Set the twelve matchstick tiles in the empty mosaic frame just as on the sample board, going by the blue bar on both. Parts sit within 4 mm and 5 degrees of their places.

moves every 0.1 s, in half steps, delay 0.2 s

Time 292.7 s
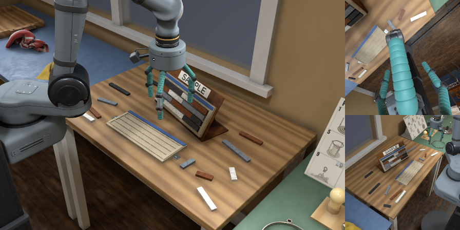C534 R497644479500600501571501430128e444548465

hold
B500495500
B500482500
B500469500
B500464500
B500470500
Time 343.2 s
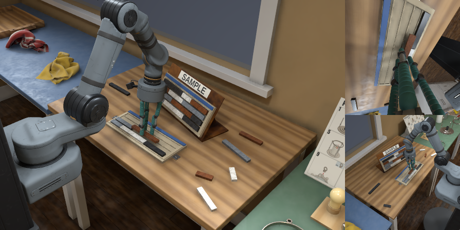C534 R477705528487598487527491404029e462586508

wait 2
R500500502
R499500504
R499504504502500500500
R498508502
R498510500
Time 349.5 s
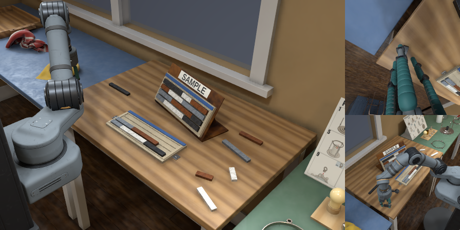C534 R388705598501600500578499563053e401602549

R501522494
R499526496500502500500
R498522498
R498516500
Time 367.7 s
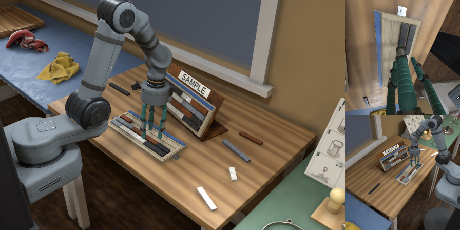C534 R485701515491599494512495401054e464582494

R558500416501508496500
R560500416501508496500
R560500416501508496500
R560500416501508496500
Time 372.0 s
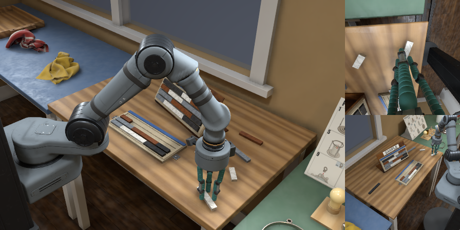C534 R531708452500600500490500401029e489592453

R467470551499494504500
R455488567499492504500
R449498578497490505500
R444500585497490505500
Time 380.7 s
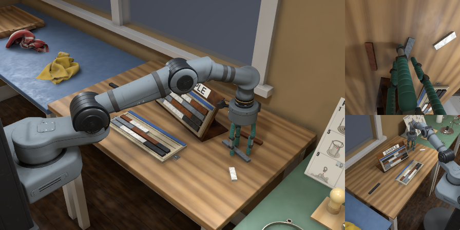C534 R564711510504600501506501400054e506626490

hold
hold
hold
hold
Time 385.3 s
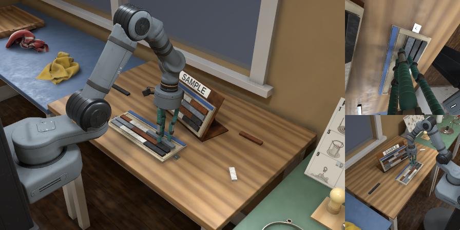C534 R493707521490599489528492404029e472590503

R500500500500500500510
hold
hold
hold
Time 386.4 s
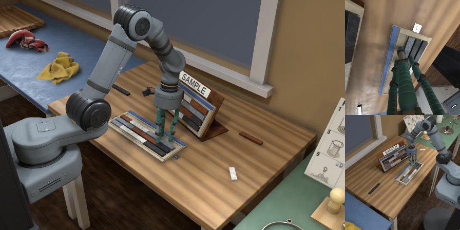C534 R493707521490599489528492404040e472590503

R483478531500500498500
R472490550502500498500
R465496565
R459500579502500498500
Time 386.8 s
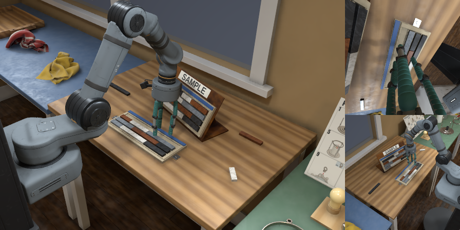C534 R491701526491599489528492404053e468587503

R455502587504500497500
R453500590504500497500
R453500588504500497500
R453500588506500497500
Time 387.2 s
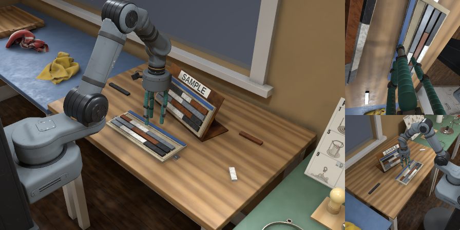C534 R481701544492599491527493404053e462589512

R453500588
R453500590504500497500
R453500590506500497500
R455500589506500497500
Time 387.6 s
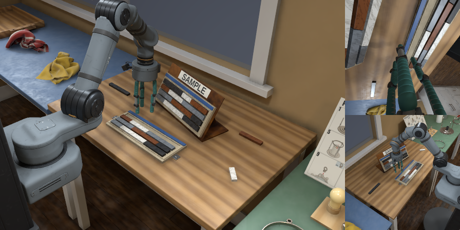C534 R469701566495600493527495404053e452593527

R455500587506500497500
R455502587
R453500590504500497500
R453500590506500497500
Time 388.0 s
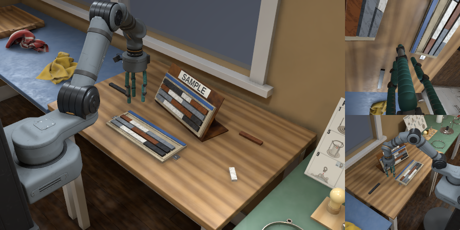C534 R460701583496600496527497404053e447597536

R453500590506500497500
R455502589506500497500
R455506589506500497500
R460512582506500497500
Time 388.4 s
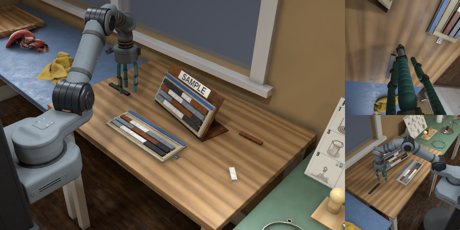C534 R449701603498600498527499404053e439606548

R466516571
R475514551504500497500
R484512533
R493506518
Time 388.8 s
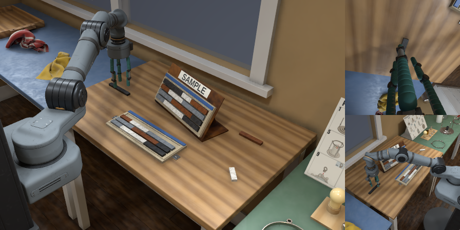C534 R440704619499600500527500404053e431622560

hold
hold
R500498502
hold
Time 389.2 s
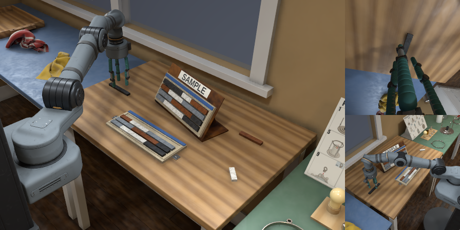C534 R439705622500600501527501404053e428629563

hold
hold
R498512502502500500500
R497524505
R496526503502500500500
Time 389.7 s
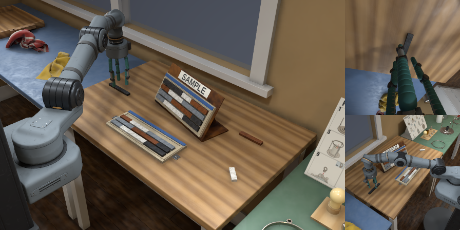C534 R438705622500600501527501404053e428628563

R500522502
R502514500
R500510502
hold
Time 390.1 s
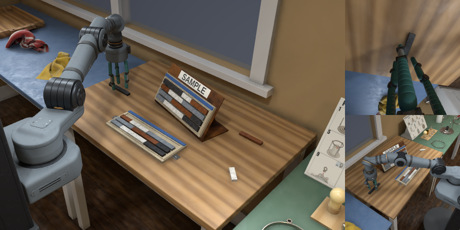C534 R438710623500600502527502404053e428629563

hold
hold
R500500498500500500466
hold
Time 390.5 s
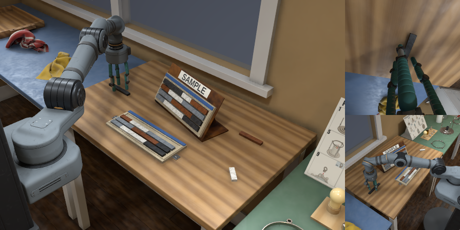C534 R438711623500600502527502404053e428630563

R500500500
hold
hold
hold
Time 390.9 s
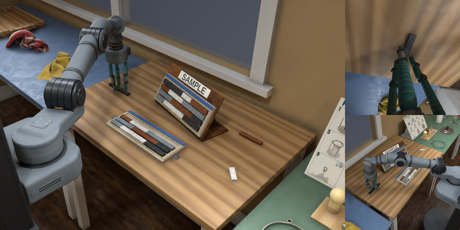C534 R438711623500600502527502404039e428629563

hold
hold
hold
hold
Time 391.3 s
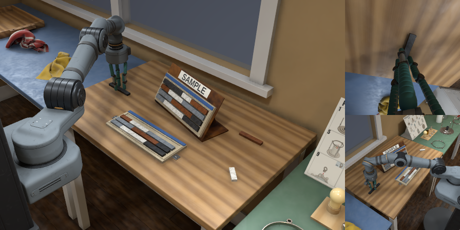C534 R438711623500600502527502404029e428629563

R500484500
R502468498
R507456482
R516454465498500502500
R525468445497500505500
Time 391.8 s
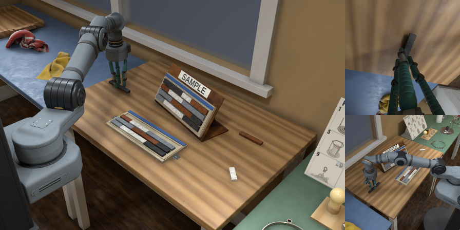C534 R438707622500600502527502404029e428628563

R531486425493500505500
R535496410493500505500
R537498404493500505500
R541500401493500507500
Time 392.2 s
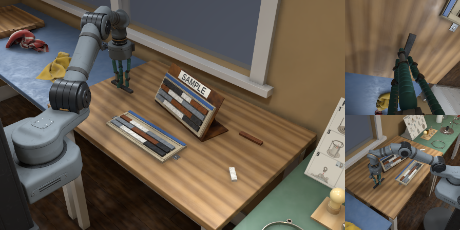C534 R445701606498600500527500404029e436609551

R541500401493500507500
R541500401491500506500
R539500399491500506500
R539502401491500506500
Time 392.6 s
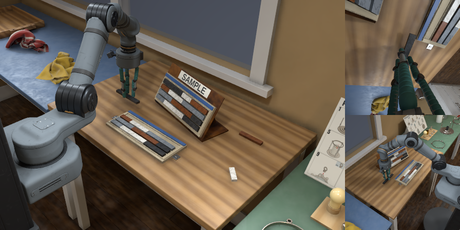C534 R455701585493600496527498404029e444598539

R539504403493500505500e541480448
R537510412493500505500
R531516425495500505500
R521514447495500505500
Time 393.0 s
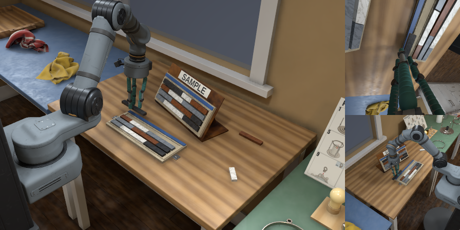C534 R463702564490599491527494404029e453593527

R514510467
R507506482
hold
hold
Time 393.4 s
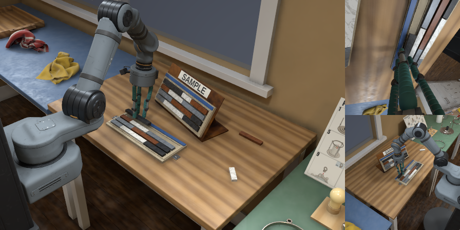C534 R467705555487599489527493404029e456593524

hold
hold
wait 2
R498500498
R496500499
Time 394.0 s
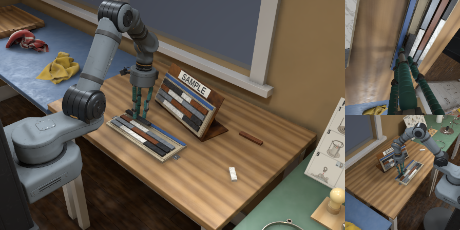C534 R467705555487599489527493404029e456593524

R496504499
R498508500
R500510500
R500508500
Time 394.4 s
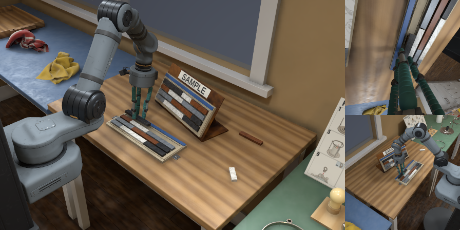C534 R466705555488599489527493404029e456593524

R500506500
hold
hold
R500500500
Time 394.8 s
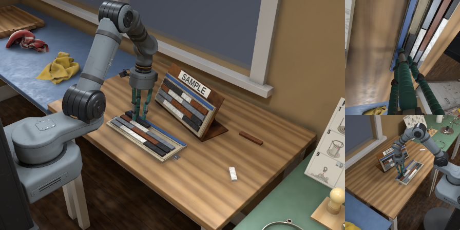C534 R466707555487599489527493404029e457594525

hold
hold
R500500500500500500510
hold
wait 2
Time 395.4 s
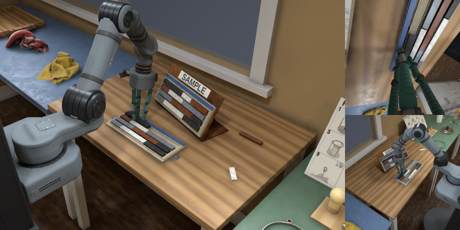C534 R466707555487599489527493404034e457594525

hold
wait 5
R500486500500500500505
R502470500502500498514
R514468489502504498500
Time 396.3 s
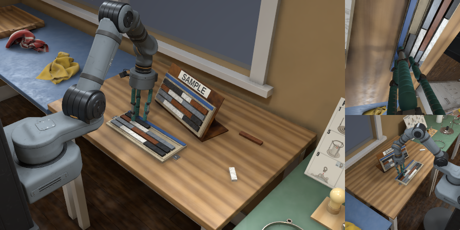C534 R466707555487599489527493404039e457594525

R526476475500508500500
R546488461500510500500
R558498451502514498500
R569500441502518498500
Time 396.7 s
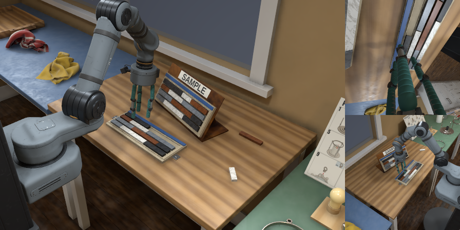C534 R471701552488599491523494403053e458590518

R574500436502518498500
R578500435501518496500
R575500433501520496500
R575500433501520496500
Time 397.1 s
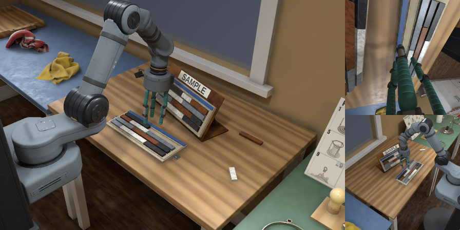C534 R487701539489599494510495401053e467589508

R577500433501518496500
R578500435501518496500
R578500435501520496500
R576500435501520496500
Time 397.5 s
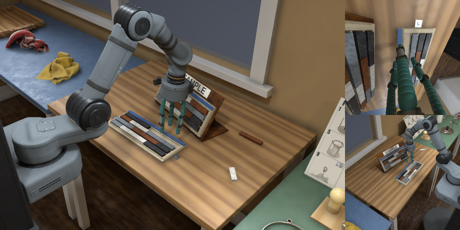C534 R502701526491599496497496400053e473589500

R575500433501518496500
R577500433499518496500
R577500433499520494500
R578500435501520494500
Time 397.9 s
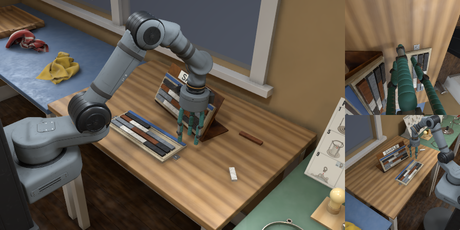C534 R521701509493600499481497402053e485593488

R578500435501518494500
R579502433499518494500
R576506435499520496500
R571512440499518496500
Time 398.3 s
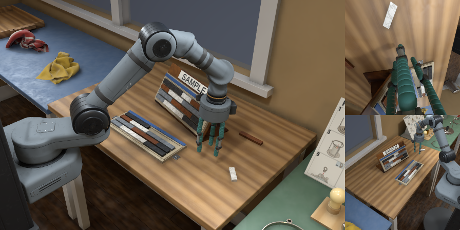C534 R539701494496600500466499406053e494599479

R560516449501514494500
R544516464501510496500
R529510479499506496500
R514506489
